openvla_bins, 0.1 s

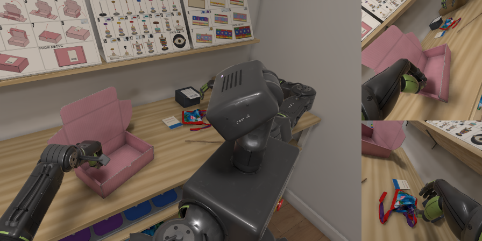R 141 -112 1193, -37 73 58, -91 -40 -8, 40, tips 15 19 124, 21 75 125, 4 75 125, -13 75 122, -27 77 109. L -282 150 777, -1 68 73, -6 73 -68, 0, tips 15 -42 124, 22 -52 126, 4 -51 125, -13 -51 121, -27 -53 109. Base. Camera 1466, 2 -82 -57

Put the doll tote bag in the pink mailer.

128 128 128 127 128 128 106 128 128 128 128 128 128 128 128 128 128 128 128 128 128 128 128 128 128 128 128 128 0 128 128 128 128 128 128 128 128 128 128 128 128 128 128 128 128 128 128
